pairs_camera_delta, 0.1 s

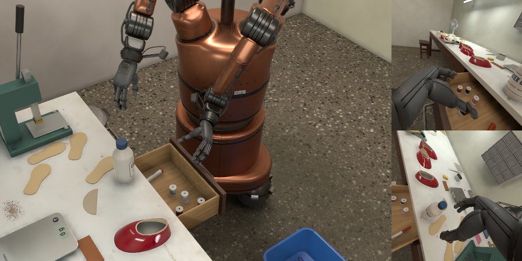R -198 -90 1365, -2 75 66, -42 59 -69, 60, tips 12 3 104, 20 76 105, 6 75 106, -8 34 55. L -26 62 1502, -78 63 -3, -50 -59 63, 81, tips 12 11 103, 18 -88 105, 4 -90 106, -11 -90 102. Camera 1215, 2 -75 -67

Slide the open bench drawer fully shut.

R: position x=+2 y=-6 z=+3 rotation rx=+0.3 ry=-1.8 rz=-1.5 grip=-1 thumb thumb_x=-1 thumb_y=+0 thumb_z=+0 index index_x=+0 index_y=+0 index_z=+0 middle middle_x=+0 middle_y=+0 middle_z=+0 ring ring_x=+0 ring_y=+0 ring_z=+0 | L: position x=+41 y=-1 z=+27 rotation rx=+1.0 ry=-0.4 rz=-3.4 thumb thumb_x=+0 thumb_y=+1 thumb_z=+0 index index_x=+0 index_y=-1 index_z=+0 middle middle_x=+0 middle_y=+0 middle_z=+0 ring ring_x=+0 ring_y=+0 ring_z=+0
